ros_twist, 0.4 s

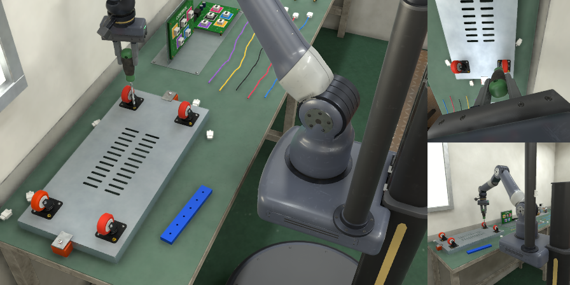R 621 -73 177, 0 0 -100, 96 27 0, 31. Base. Camera -57 944 1049, 27 -66 -70, -92 -39 0

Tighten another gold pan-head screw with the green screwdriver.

twist: {linear: {x: 0.002, y: 0.001, z: 0.000}, angular: {x: 0.01, y: 0.02, z: -1.87}}
gripper: {position: 0.021}
cmd_vel: {linear: {x: 0.000, y: 0.000}, angular: {z: 0.000}}
